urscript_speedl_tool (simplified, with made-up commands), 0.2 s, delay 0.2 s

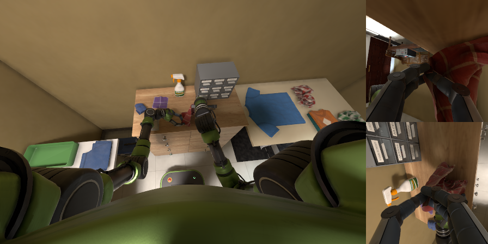R 84 609 425, -4 80 59, 6 59 -80, 0, tips 0 -7 144, 12 -2 144, -12 1 146. L -3 790 397, 84 44 -32, 38 -4 93, 0, tips 0 5 145, 12 -4 147, -12 -4 147. Base. Camera 1015, 0 89 46, 100 0 0

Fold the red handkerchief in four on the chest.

right: speedl(in_tool([0.004, -0.010, 0.001, 0.00, 0.03, 0.04]), a=5)
right: rq_move(255)
right: set_thumb([0.000, 0.000, 0.000])
right: set_index([0.000, 0.000, 0.000])
right: set_middle([0.000, 0.000, 0.000])
left: speedl(in_tool([-0.025, -0.021, -0.101, -0.12, 0.41, 0.13]), a=5)
left: rq_move(255)
left: set_thumb([0.000, 0.000, 0.000])
left: set_index([0.000, 0.000, 0.000])
left: set_middle([0.000, 0.000, 0.000])
set_base([0.000, 0.000, 0.00])
